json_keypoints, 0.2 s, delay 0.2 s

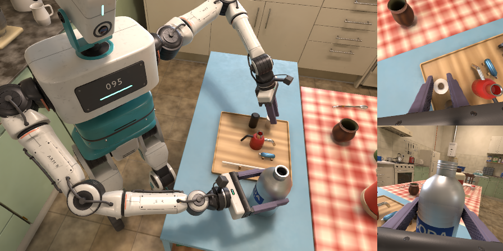R 581 275 949, 37 92 -11, 93 -37 0, 96. L 364 544 888, 36 21 -91, 49 -87 0, 34. Base. Camera 695 -150 1677, -50 38 -78, 60 80 0
{"right": {"points": [536.6, 164.3, 962.2, 527.1, 296.5, 949.0, 634.5, 253.7, 949.4]}, "left": {"points": [320.4, 519.5, 997.6, 376.9, 520.8, 888.4, 350.6, 567.5, 888.5]}, "base": [0.0, 0.0, 0.000]}

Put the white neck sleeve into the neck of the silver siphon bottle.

{"right": {"points": [536.5, 164.1, 962.1, 531.6, 294.5, 949.4, 629.8, 255.4, 949.5]}, "left": {"points": [337.2, 494.0, 1050.0, 391.6, 496.7, 940.8, 372.1, 536.0, 940.9]}, "base": [-0.2, 0.0, 0.000]}
